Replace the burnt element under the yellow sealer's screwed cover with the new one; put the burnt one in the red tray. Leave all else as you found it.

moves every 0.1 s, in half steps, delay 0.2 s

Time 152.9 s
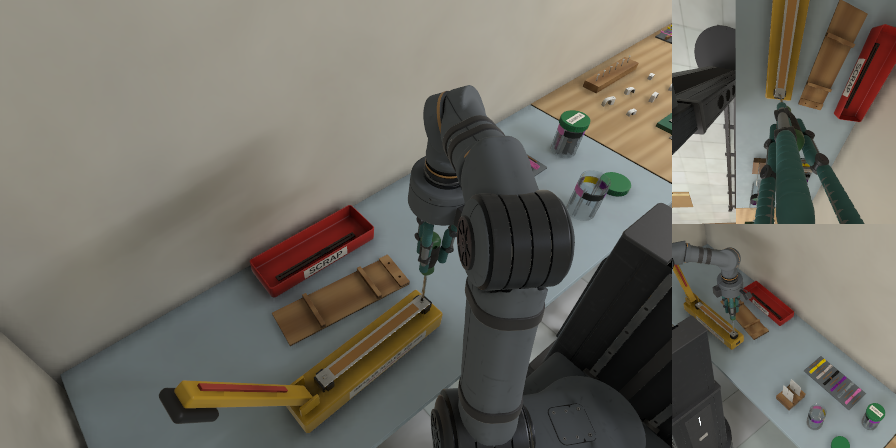C548 R536673385499600500400499504031e540591326

R502494496500398500500
R504500497501384498500
R503502499501382498500
R503500499500380500500
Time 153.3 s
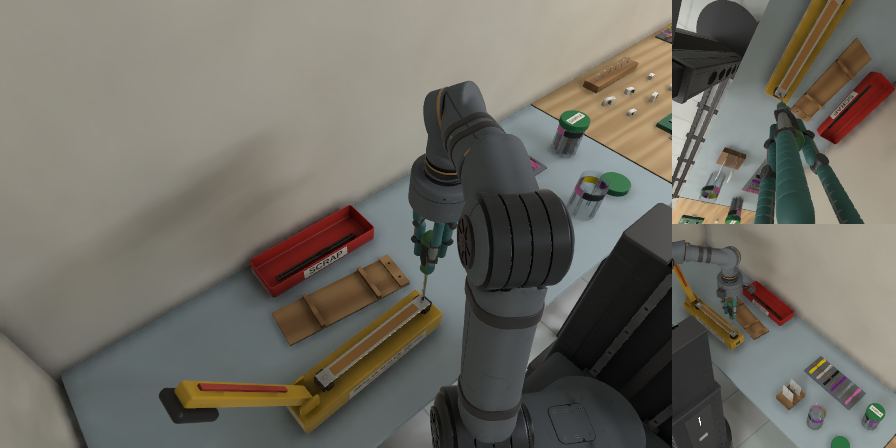C548 R536672384500600500413500451031e540590326

R504498500500380500500
R504498502500382500500
R502500501500382500500
R502500501500382500500
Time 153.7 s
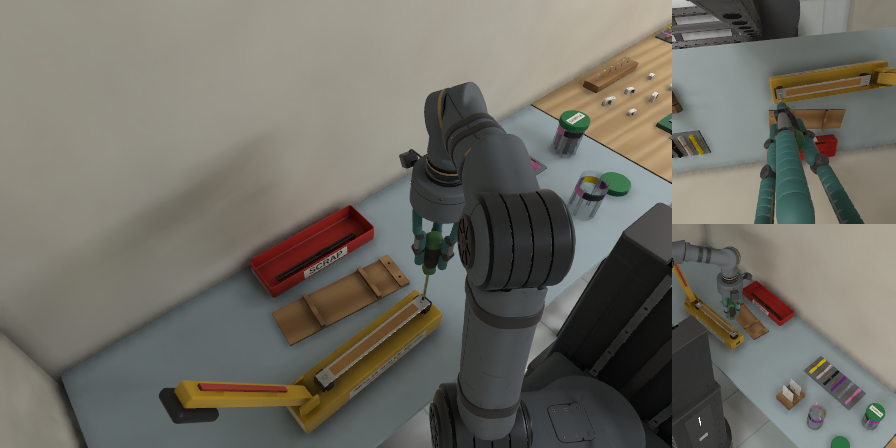C548 R537672384500600500484500401031e540590326

R503500504500382500500
R503500504500382500500
R501500503500382500500
R499500502500380500500
